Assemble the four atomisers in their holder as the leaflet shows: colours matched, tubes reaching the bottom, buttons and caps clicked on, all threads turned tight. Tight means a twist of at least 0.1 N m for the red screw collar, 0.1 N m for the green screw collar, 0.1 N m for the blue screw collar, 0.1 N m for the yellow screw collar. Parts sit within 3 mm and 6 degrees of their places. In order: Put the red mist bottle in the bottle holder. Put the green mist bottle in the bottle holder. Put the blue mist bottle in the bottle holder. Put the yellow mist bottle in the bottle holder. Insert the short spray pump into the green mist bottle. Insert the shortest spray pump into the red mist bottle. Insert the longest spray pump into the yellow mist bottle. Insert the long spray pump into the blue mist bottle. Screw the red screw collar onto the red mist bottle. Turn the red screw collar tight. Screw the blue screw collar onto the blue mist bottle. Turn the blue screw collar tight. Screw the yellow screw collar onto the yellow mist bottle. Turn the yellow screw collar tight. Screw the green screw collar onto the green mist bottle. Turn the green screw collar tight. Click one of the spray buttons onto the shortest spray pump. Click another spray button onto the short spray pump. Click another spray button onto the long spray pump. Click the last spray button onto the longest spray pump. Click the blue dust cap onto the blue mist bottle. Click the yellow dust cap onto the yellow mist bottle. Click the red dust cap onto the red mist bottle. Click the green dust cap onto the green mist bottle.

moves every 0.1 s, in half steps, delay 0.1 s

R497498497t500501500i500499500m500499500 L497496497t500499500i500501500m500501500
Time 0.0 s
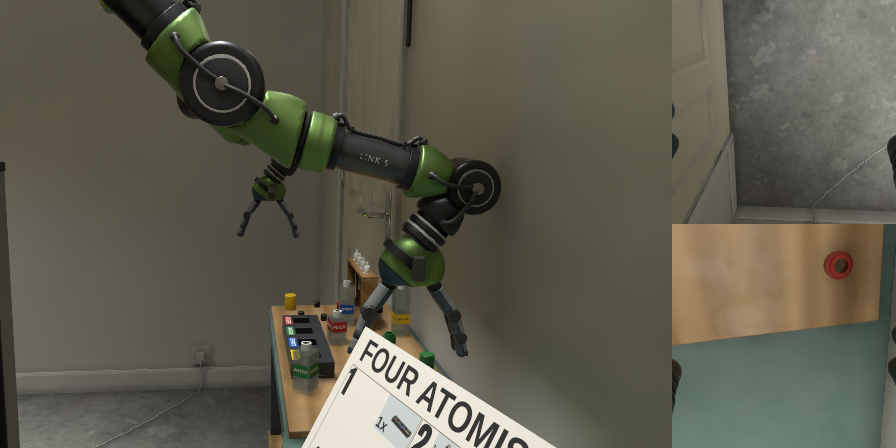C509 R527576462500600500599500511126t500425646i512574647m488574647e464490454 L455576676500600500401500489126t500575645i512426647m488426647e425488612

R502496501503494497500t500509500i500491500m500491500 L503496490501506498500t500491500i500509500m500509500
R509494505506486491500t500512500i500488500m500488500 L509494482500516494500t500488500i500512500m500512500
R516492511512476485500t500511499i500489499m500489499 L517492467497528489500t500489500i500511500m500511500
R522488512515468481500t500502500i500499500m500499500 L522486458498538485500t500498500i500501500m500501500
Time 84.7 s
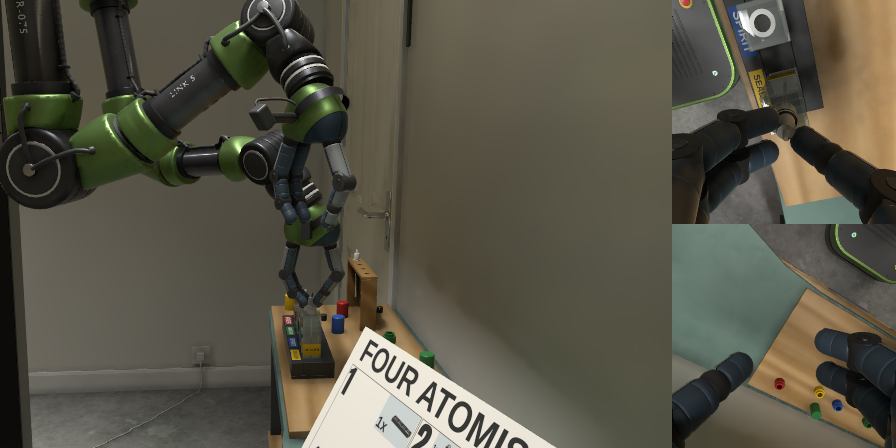C509 R494528440500600500430500572038t500472645i512527647m488527647e408517456 L492571499500600500598500481006t500513645i512489647m488490646e404515553

Lt500505500i500496500m500495500
Li500496500m500495500
Lm500496500
hold
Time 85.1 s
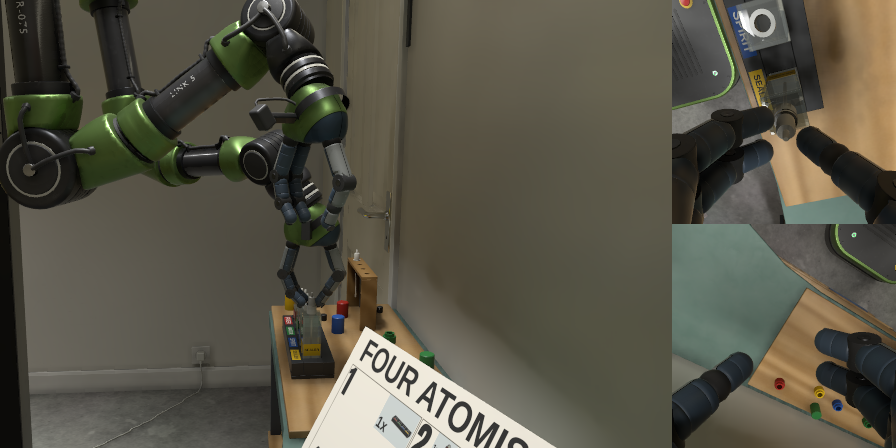C509 R494528440500600500430500572038t500472645i512527647m488527647e408517456 L492571499500600500598500481015t500517645i512485647m488486646e404515553

L497486501
L497464501
L502444513500492500500
L507432536500480500500
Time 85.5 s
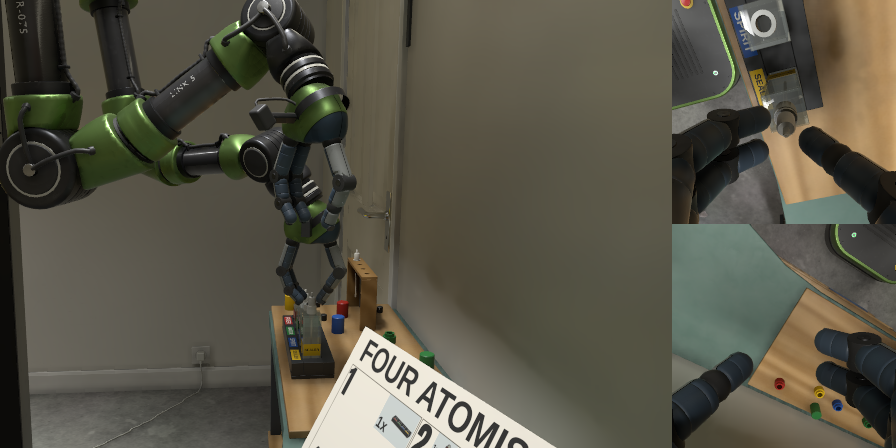C509 R494528440500600500430500572038t500472645i512527647m488527647e408517456 L492569500500600500598500481017t500518645i512483647m488484646e404515553

L514442566500466500500
L521466591500458500500
L525488609500454500500
L527500616500452500500
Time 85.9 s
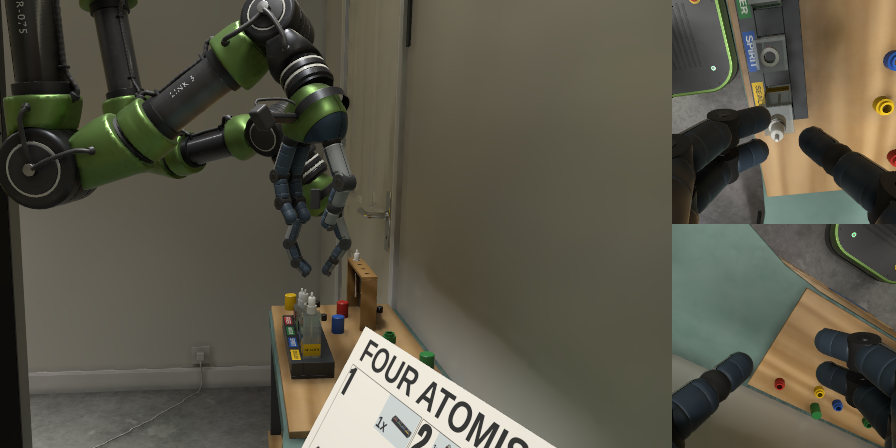C509 R494528440500600500430500572038t500472645i512527647m488527647e408517456 L494559508500600500600500497017t500518645i512483647m488483646e404515555

L528502619500452500500
L528502619502452501500
L527502616502454501500
L527502616502454501500
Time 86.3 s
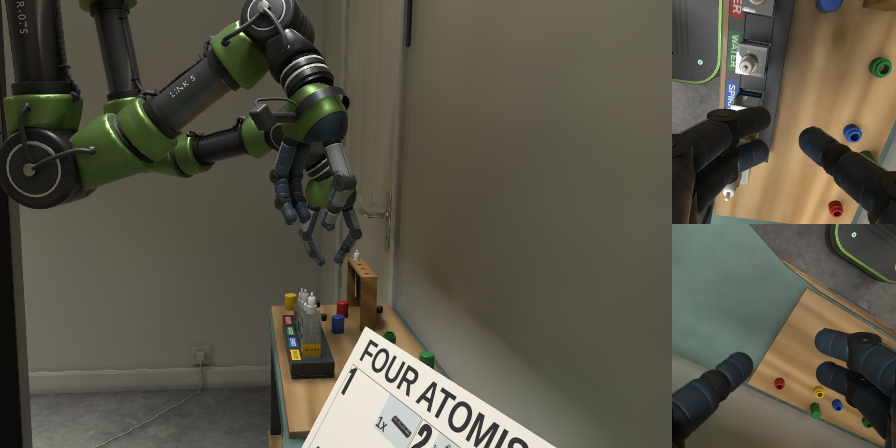C509 R494528440500600500430500572038t500472645i512527647m488527647e408517456 L498559526500600499598500522017t500518645i512483647m488483646e403515558

L527502616502452501500
L527502616503452499500
L527504616501452498500
L527504616501454498500
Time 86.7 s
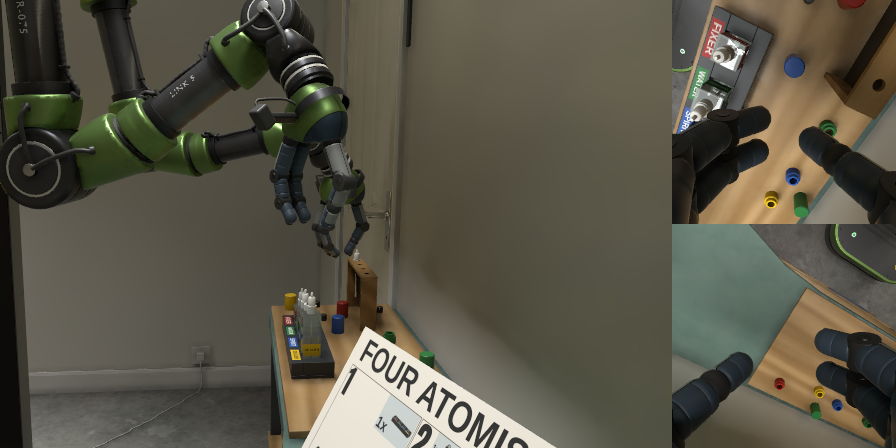C509 R494528440500600500430500572038t500472645i512527647m488527647e408517456 L504560549499600499586501551017t500518645i512483647m488483646e406515561

L529502617500454500500
L527502616502452501500
L525502616502452501500
L525502609502456501500
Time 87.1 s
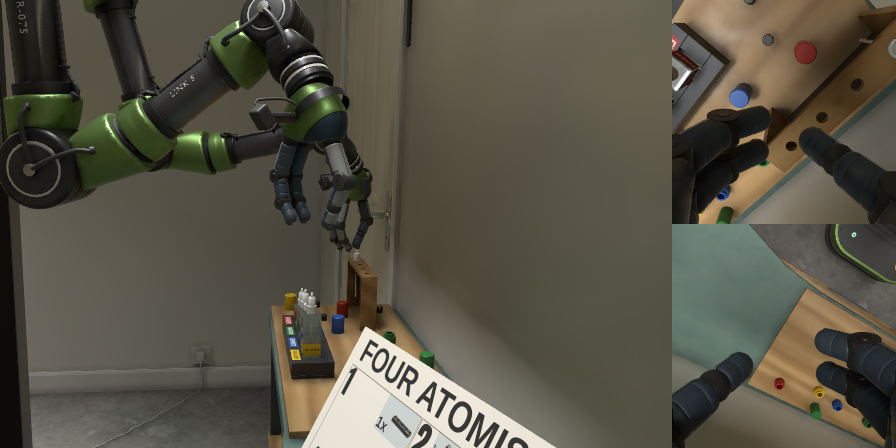C509 R494528440500600500430500572038t500472645i512527647m488527647e408517456 L509561569500600499568501573017t500518645i512483647m488483646e412514563

L523502598503462499500
L518502580503470499500
L511500556501480498500
hold
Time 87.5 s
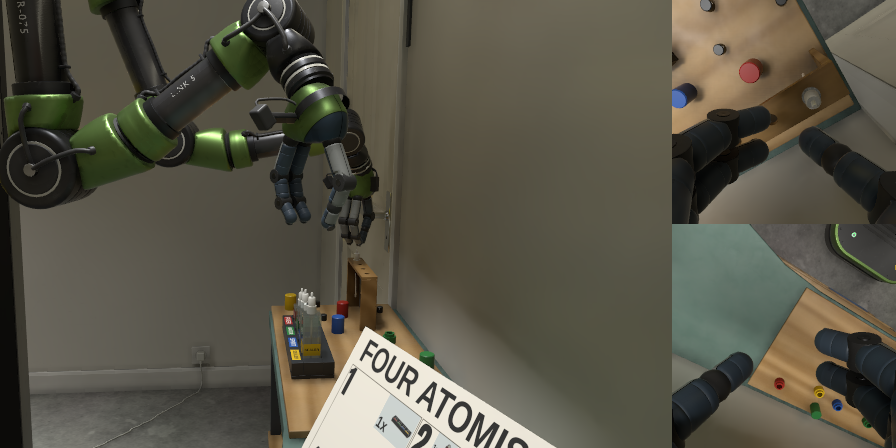C509 R494528440500600500430500572038t500472645i512527647m488527647e408517456 L514562586500600499549501587017t500518645i512483647m488483646e419512567

L501498511
hold
hold
hold
hold
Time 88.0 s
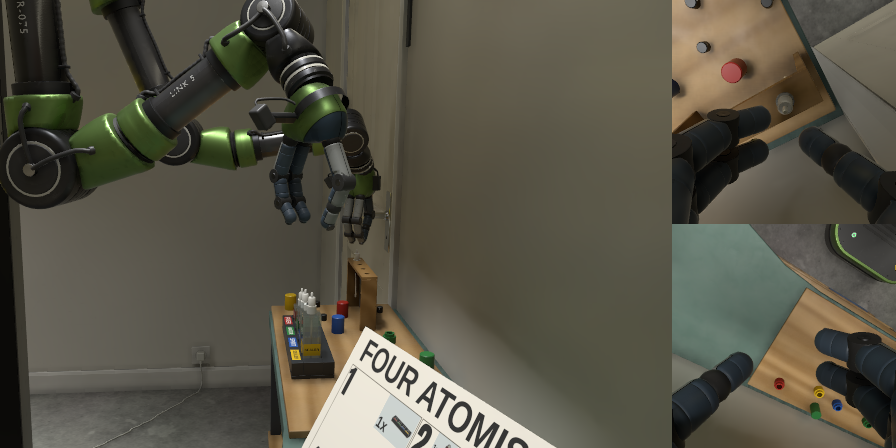C509 R494528440500600500430500572038t500472645i512527647m488527647e408517456 L514562590500600499545501589017t500518645i512483647m488483646e420511568

hold
L499498497
hold
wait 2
L497512501502500501500
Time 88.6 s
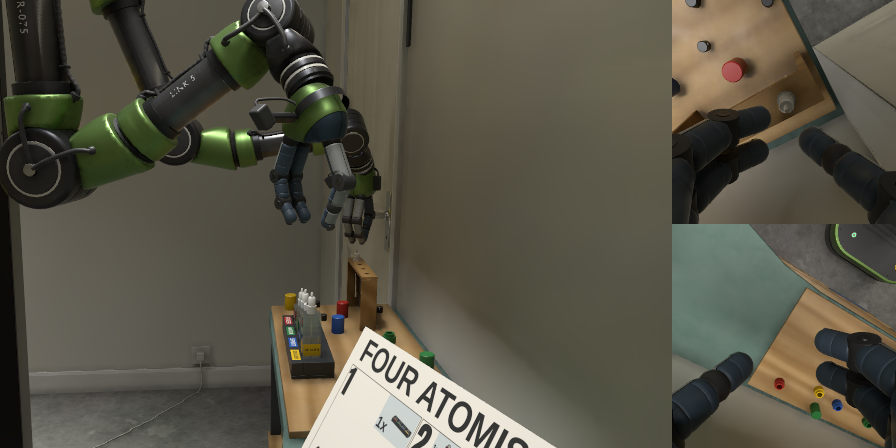C509 R494528440500600500430500572038t500472645i512527647m488527647e408517456 L515562590500600499545500589017t500518645i512483647m488483646e420511568

L497526501
L496538501
L496540499
L498536499
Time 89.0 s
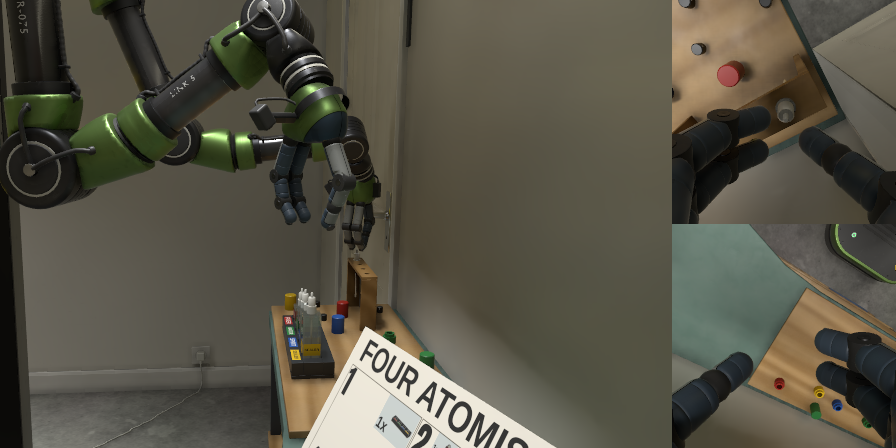C509 R494528440500600500430500572038t500472645i512527647m488527647e408517456 L514566590500600500545500589017t500518645i512483647m488483646e420511568

L498528499
L497518501
hold
hold
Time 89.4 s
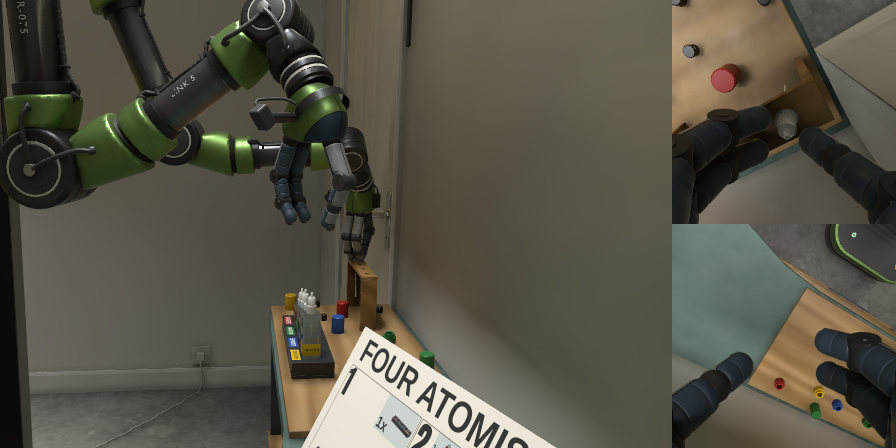C509 R494528440500600500430500572038t500472645i512527647m488527647e408517456 L514571590500600500545500589017t500518645i512483647m488483646e420511568

hold
L498498499t500496500i500504500m500504500
Lt500495500i500505500
Lt500495500i500505500m500505500
Lt500498499i500502499m500501499
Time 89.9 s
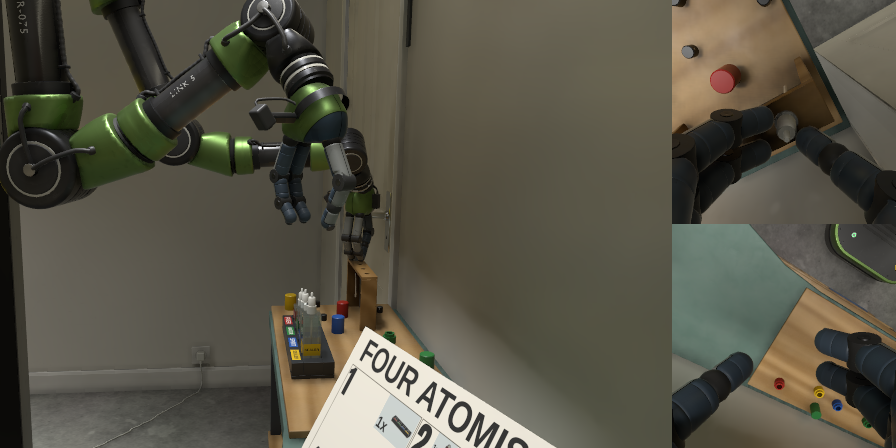C509 R494528440500600500430500572038t500472645i512527647m488527647e408517456 L514571590500600500545500589012t500515645i512486647m488486646e420511568

Lt500498499i500502499m500502499
Lm500501500
L498494499i500502500
L498476499
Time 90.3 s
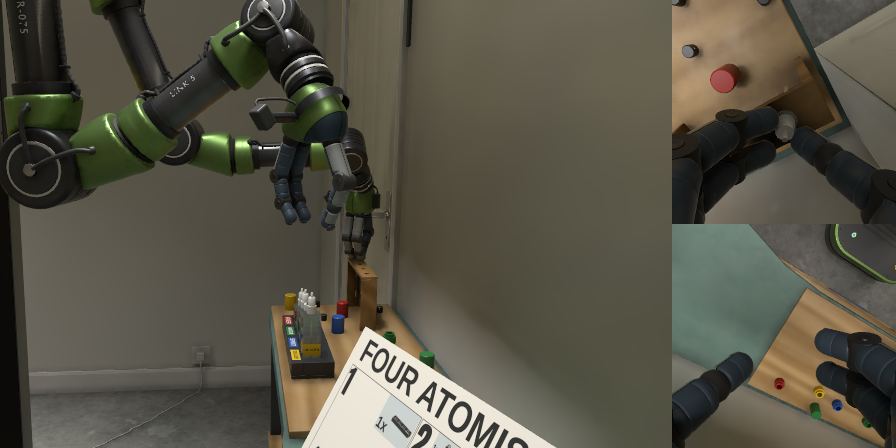C509 R494528440500600500430500572038t500472645i512527647m488527647e408517456 L514571590500600500545500589007t500513645i512488646m488488646e420511567

L498452499
L498422499
L497400497
L493386483
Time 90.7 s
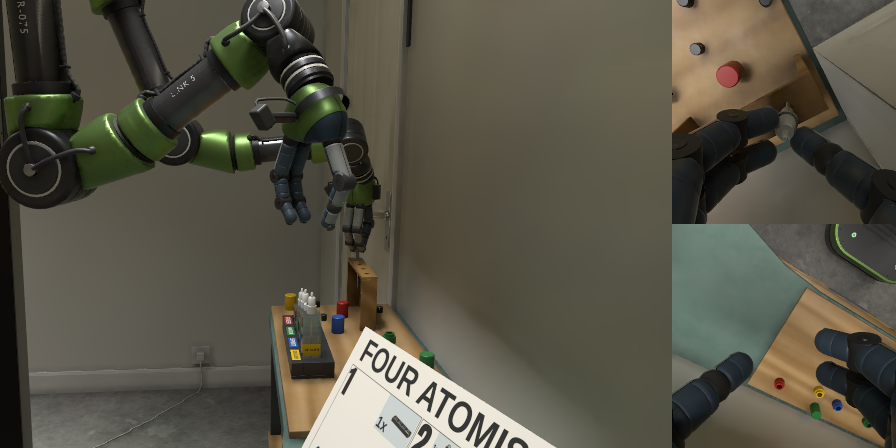C509 R494528440500600500430500572038t500472645i512527647m488527647e408517456 L514566590500600500545500589007t500513645i512488647m488489646e420511567

L486388460499502502500
L474420424499506502500
L465456396499508502500
L458488377500508500500
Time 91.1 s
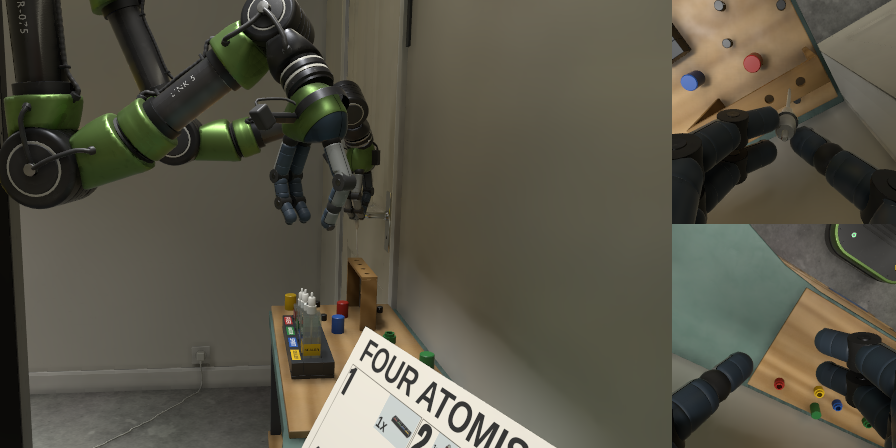C509 R494528440500600500430500572038t500472645i512527647m488527647e408517456 L513546584500600500546500589007t500513645i512488647m488489646e420511566

L458504372500508500500
L456512370500508500500i500502499
L456514370499508502500
L456514370499510502500
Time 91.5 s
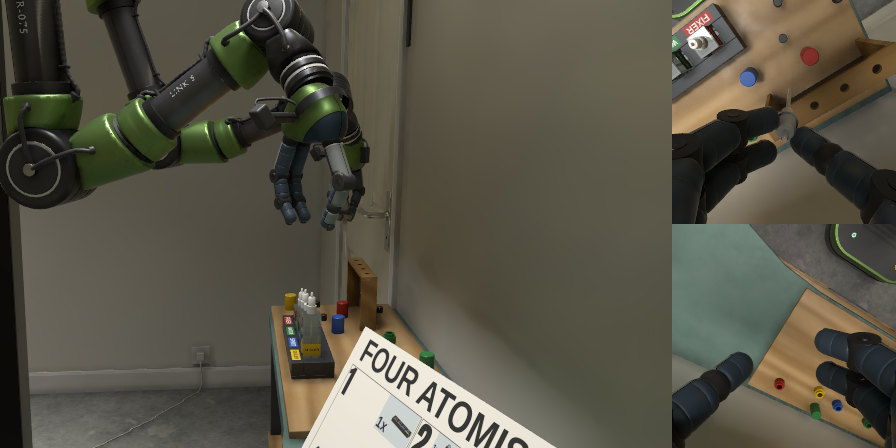C509 R494528440500600500430500572038t500472645i512527647m488527647e408517456 L506546562500600501550499586007t500513645i512489647m488489646e415513560

L456514370499510502500
L456514370498510499500
L458514371498508499500
L460512379498508499500
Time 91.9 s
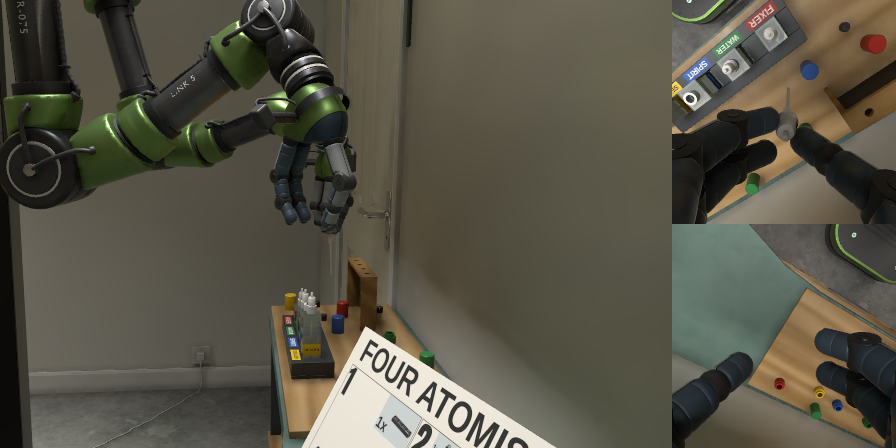C509 R494528440500600500430500572038t500472645i512527647m488527647e408517456 L499548539500600501555499583007t500513645i512489646m488489646e411513555

L464510391497506501500
L470508412497506501500
L476508433
L484504459
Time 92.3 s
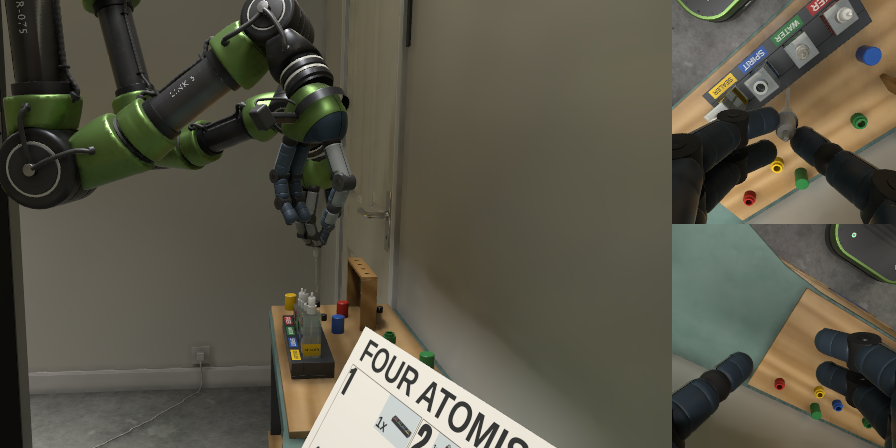C509 R494528440500600500430500572038t500472645i512527647m488527647e408517456 L493550520500600501559499581007t500513645i512489646m488489646e411513550

hold
hold
hold
hold
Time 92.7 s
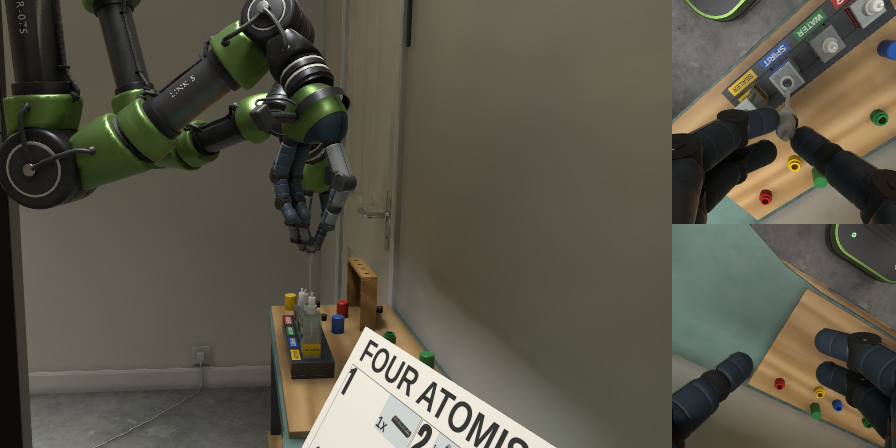C509 R494528440500600500430500572038t500472645i512527647m488527647e408517456 L491551514500600500559500581007t500513645i512489646m488489646e411512548

hold
hold
L497498503
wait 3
L499502504499500504500
L500506506498500508500
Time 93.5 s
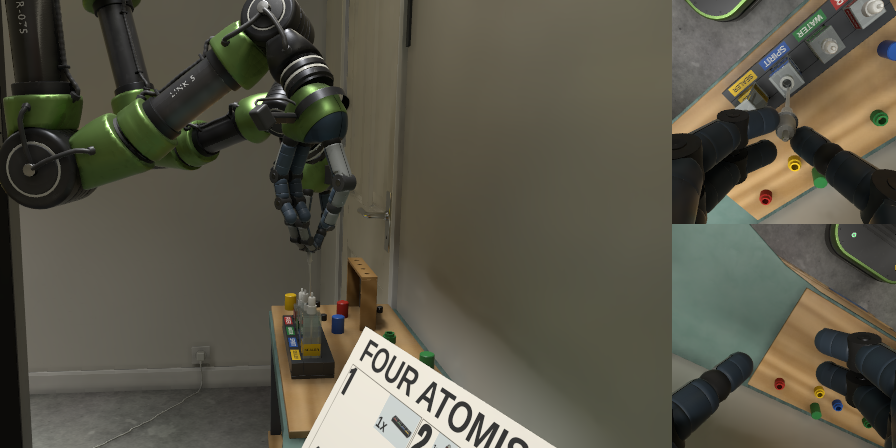C509 R494528440500600500430500572038t500472645i512527647m488527647e408517456 L491551515500600500559500581007t500513645i512489646m488489646e411512549

L500510506
L498512506
L497516503
L496516501
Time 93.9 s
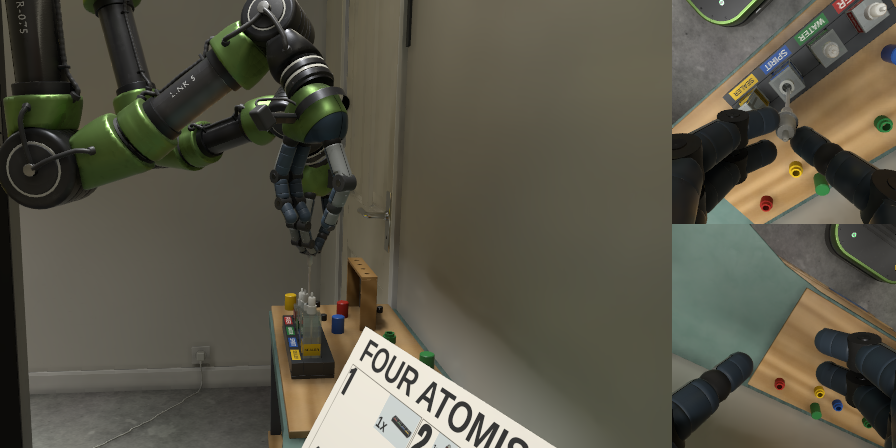C509 R494528440500600500430500572038t500472645i512527647m488527647e408517456 L492552515496600499559503581007t500513645i512489646m488489646e412512549

L497512501
hold
hold
L497500501
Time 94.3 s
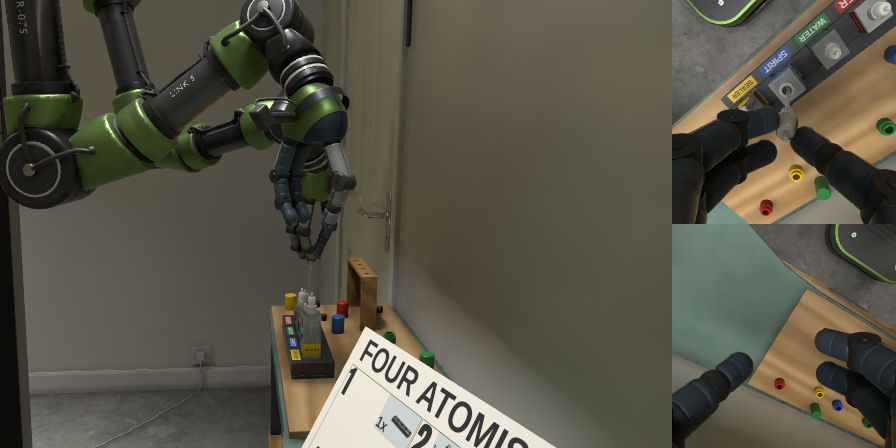C509 R494528440500600500430500572038t500472645i512527647m488527647e408517456 L491555515496600499559503581007t500513645i512489646m488489646e412512549

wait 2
L497508501
L497520501
L497532501
L497538501
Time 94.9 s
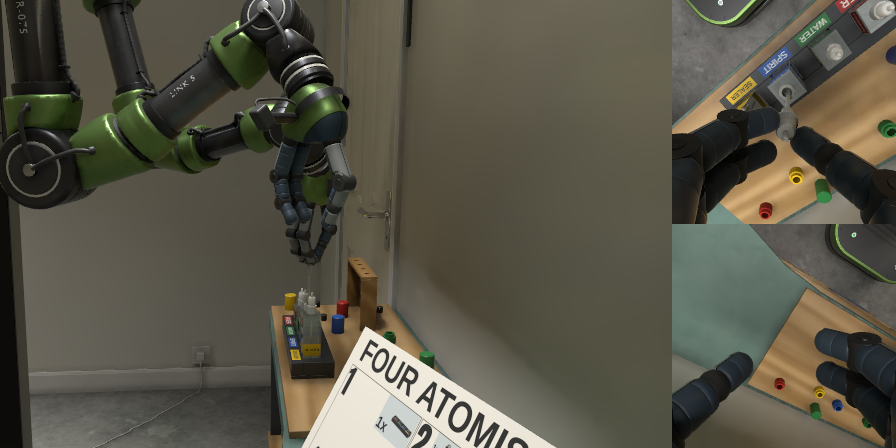C509 R494528440500600500430500572038t500472645i512527647m488527647e408517456 L491557515496600499559503581007t500513645i512489646m488489646e412512549

L497544501
L497548501498500499500
L497548501
L499544502
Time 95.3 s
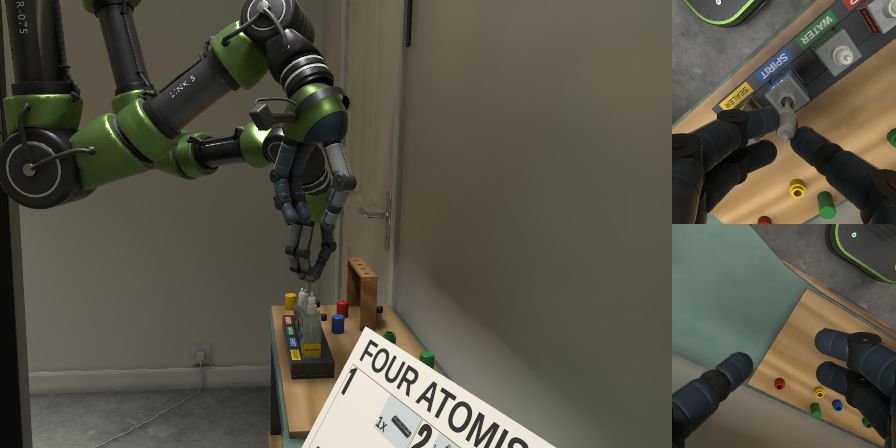C509 R494528440500600500430500572038t500472645i512527647m488527647e408517456 L491564515496600499559503581007t500513645i512489646m488489646e411513549

L497538501
L497534501
L497526501
L497520501
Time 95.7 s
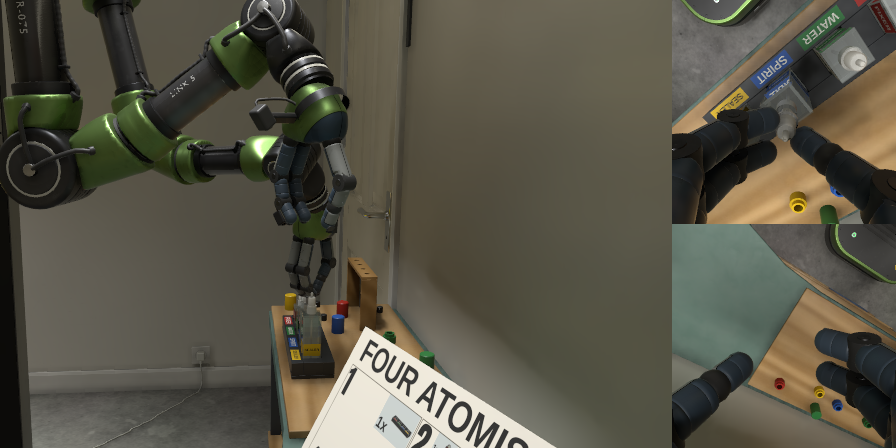C509 R494528440500600500430500572038t500472645i512527647m488527647e408517456 L491572515496600498559504581007t500513645i512489646m488489646e411513550

L497512501
hold
hold
hold
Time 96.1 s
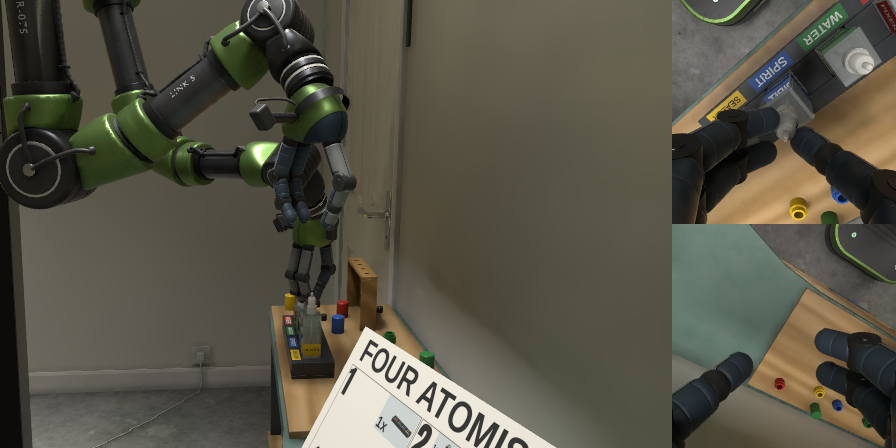C509 R494528440500600500430500572038t500472645i512527647m488527647e408517456 L491574515496600498559504581007t500513645i512489646m488489646e411513550

hold
Rt500504499i500497499m500497499 Lt500499500i500501500
Rt500502500i500498500m500498500 Lt500501500i500499500m500499500
Rt500504499i500496499m500496499 Lt500502500i500498500m500497500
Rt500499500i500501500m500501500 Lt500504500i500496500m500496500
Rt500499501i500500501m500500501
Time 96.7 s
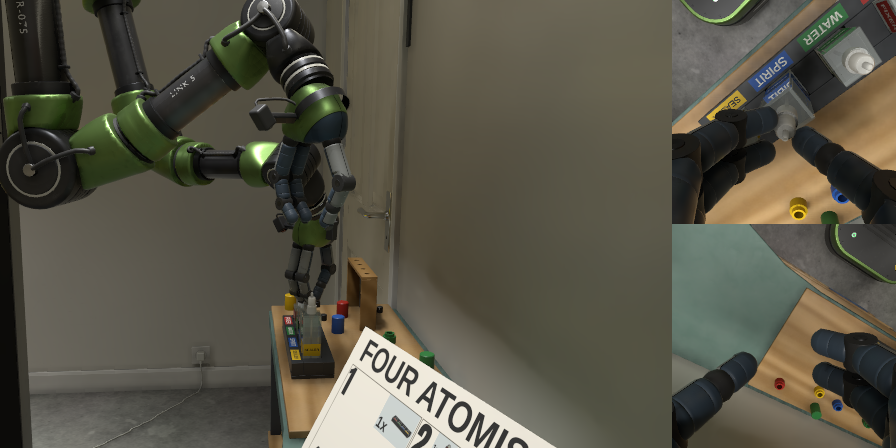C509 R494528440500600500430500572032t500475645i512524646m488524646e408517456 L491574515496600498559504581010t500514645i512487647m488487646e411513550

Rm500501501 Li500497500m500497500
Li500498500
R499500502 L497496501t500501500
R510512509 L499476502i500499500
R523528520 L498454506
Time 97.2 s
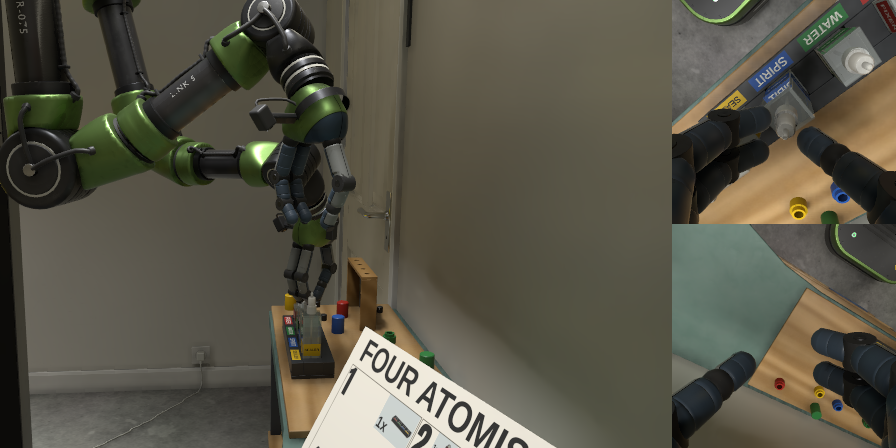C509 R494528440500600500430500572035t500473646i512525647m488526647e408517456 L491574515496600498559504581016t500517645i512484647m488484646e411513550

R540548532500498500500 L497430522
R551562542 L490420543500496500500
R563574550500496500500 L482424574503494499500
R570582555 L473436601503494499500
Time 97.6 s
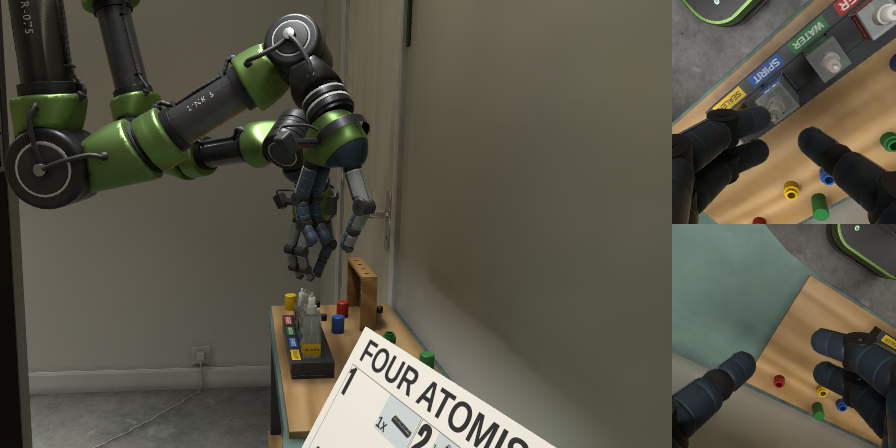C509 R500535445499600500430499571035t500474646i512525647m488526647e411517456 L491564518497600498559504581017t500517645i512483647m488484646e410513551

R574586558501496498500 L468446618503494499500
R574588558 L465450625500494500500
R574588556501496498500 L465452625500492500500
R574588556501496498500 L465452625503492499500
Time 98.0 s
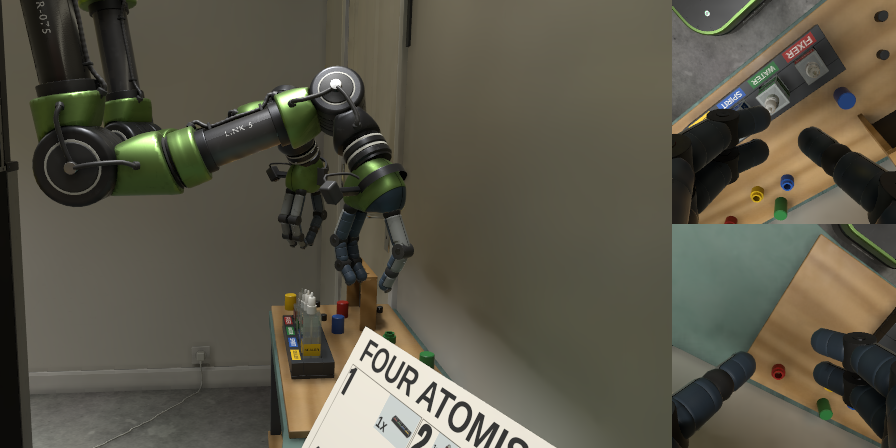C509 R515552455499600500428499570035t500474646i512525647m488526647e418516457 L486553539497600498555503583017t500518645i512483647m488484646e402516559

R576588557501496498500 L466454624503492499500
R576588557501496498500 L466454624503494499500
R575590554 L466454624503494499500
R571590553501496498500 L466452624503494499500
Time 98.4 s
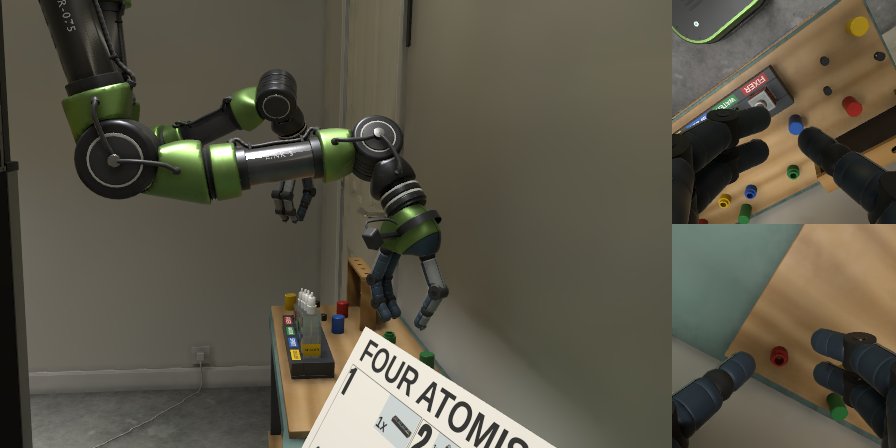C509 R528568465499600500427499568035t500474646i512525647m488526647e429514460 L480545561498600498552502586017t500518645i512483647m488484646e393517564

R561588545 L466452624503492499500
R549582537 L466452624503492499500
R532572525501498496500 L466454624503494499500
R517558514 L466454622503494499500
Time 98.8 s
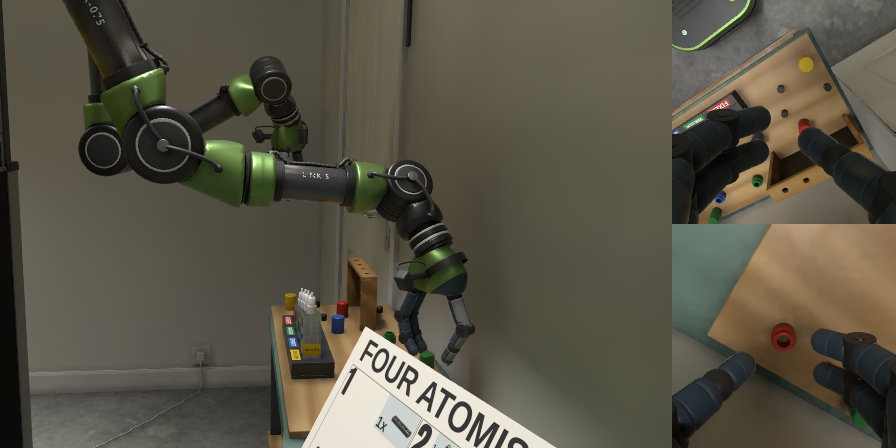C509 R538581472498600500426499567035t500474646i512525647m488526647e442509465 L475538580499600499548501587017t500518645i512483647m488484646e388517565

R506536506 L467456613503494499500
L471460602503494499500
L475466584
L481474565503496499500
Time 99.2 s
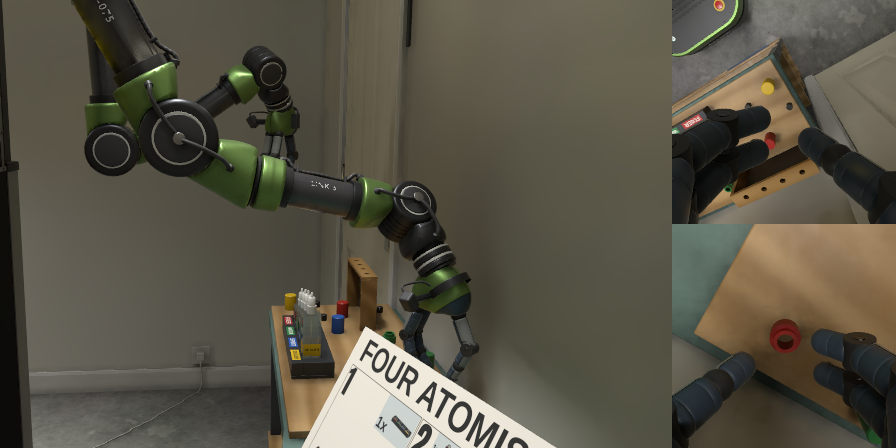C509 R540589474500600500425500566035t500474646i512525647m488526647e447507466 L469529601500600499545501589017t500518645i512483647m488484646e389517565

L489484539
L494492517
L497496503502500501500
hold
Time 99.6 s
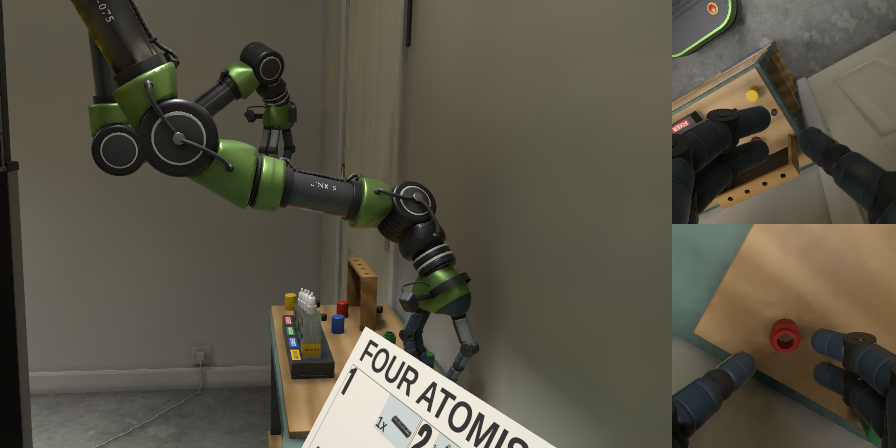C509 R540589474500600500425500566035t500474646i512525647m488526647e447507466 L468527608501600500544500590017t500518645i512483647m488484646e391517566

hold
L498500499
hold
R498500499
R500512500
